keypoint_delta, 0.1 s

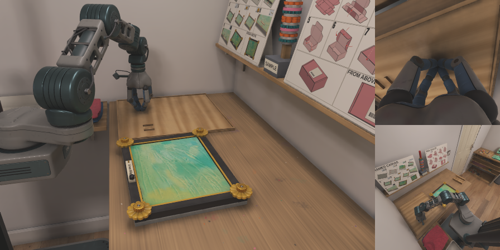R -200 492 1195, 0 100 0, 76 0 65, 9, tips 0 -13 158, 14 0 158, 0 14 158, -14 0 157. Base. Camera 520, 0 44 90, 100 -1 0

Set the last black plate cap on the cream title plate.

R499500482504501502497501496t500500500i499500499m500500500r500500500
